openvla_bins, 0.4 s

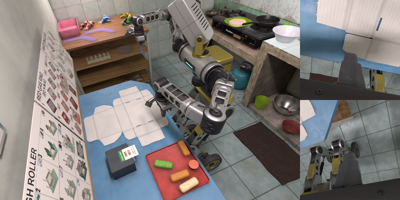R -61 -349 1325, 10 83 55, -24 -51 82, 0. L 73 78 1000, 9 73 68, -37 -61 70, 0. Base. Camera 832, -9 -73 -68

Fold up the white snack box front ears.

118 167 134 91 151 130 0 128 128 128 128 128 128 0 128 128 128
